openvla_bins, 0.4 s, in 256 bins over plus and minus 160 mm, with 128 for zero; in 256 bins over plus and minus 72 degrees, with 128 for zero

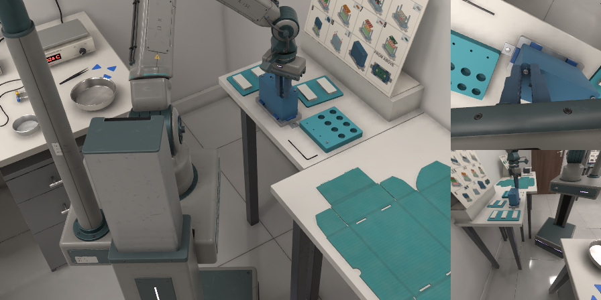R 163 -163 1550, 6 70 71, -86 -33 40, 11. Base. Camera 1899, -6 -71 -70

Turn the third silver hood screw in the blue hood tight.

128 127 128 123 68 68 27 128 128 128
